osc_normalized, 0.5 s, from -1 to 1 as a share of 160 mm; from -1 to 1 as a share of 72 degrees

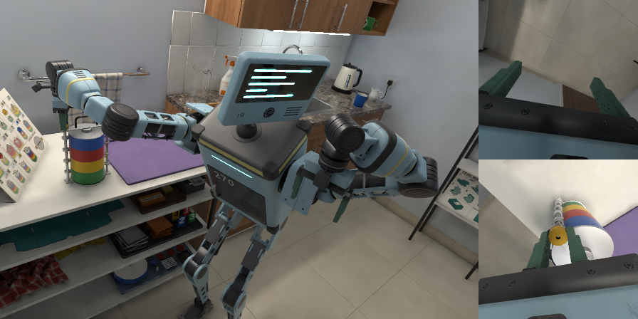R 395 -609 262, 0 0 -100, -65 -76 0, 27. L 305 341 426, 0 0 -100, 0 100 0, 110. Base. Camera 1034 492 921, -76 -41 -50, -56 80 20

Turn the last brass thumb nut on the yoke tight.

[0.000, 0.000, 0.000, 0.000, 0.000, -0.005, 0.33, 0.000, 0.000, 0.000, 0.000, 0.000, 0.000, -1.00, 0.000, 0.000, 0.000]
